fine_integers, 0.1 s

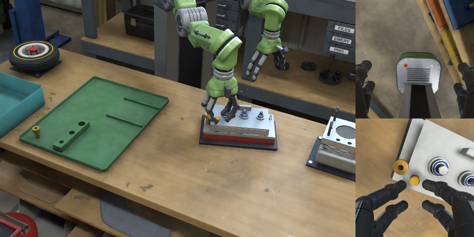R 589 -340 107, 0 0 -100, 28 96 0, 23, tips 18 -20 147, 18 19 146, -18 19 146, -18 -19 147. L 386 46 54, 0 0 -100, 0 -100 0, 126, tips 18 74 147, 18 -74 147, -18 -74 147, -18 74 147. Base. Camera 1514 -1118 984, -67 45 -60, 54 84 2
58860,-33975,10680,4367,31076,5,2317,1832,-1976,14650,1842,1941,14638,-1842,1929,14638,-1842,-1925,14671,38585,4560,5404,-31410,-6,26,12610,1842,7400,14658,1842,-7407,14654,-1842,-7407,14654,-1842,7407,14654,0,0,0

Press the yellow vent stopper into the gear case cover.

58876,-33981,9687,4368,31085,1,2344,1830,-1927,14674,1842,1993,14622,-1842,1916,14663,-1842,-1902,14690,38589,4547,5370,-31421,-5,14,12610,1842,7400,14657,1842,-7409,14653,-1842,-7408,14653,-1842,7408,14654,-3,-4,1
